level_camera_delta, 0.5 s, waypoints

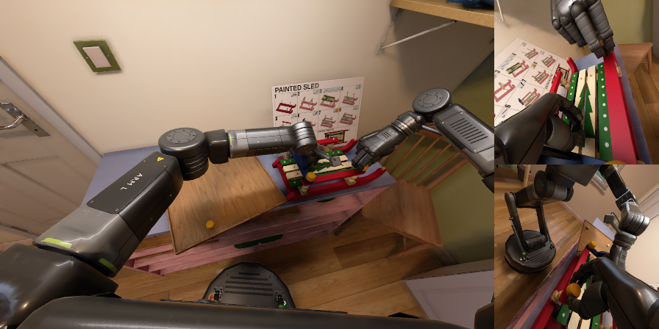R 394 437 350, 0 100 0, -96 0 -29, 21, tips 15 28 124, 24 65 125, 6 64 125, -10 43 56, -22 41 51. L 236 500 401, 0 100 0, -74 0 -68, 15, tips 15 -33 124, 24 -63 125, 6 -63 125, -10 -40 66, -21 -39 60. Base. Head 3 49. Camera 579, 0 78 63, 100 0 0

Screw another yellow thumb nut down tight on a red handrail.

R500507501500500500485t501511497i499495499m500495498r500500500l501500500 L497517497500500500515t505514502i500500501m500499501r500500499l500500499 B500500500
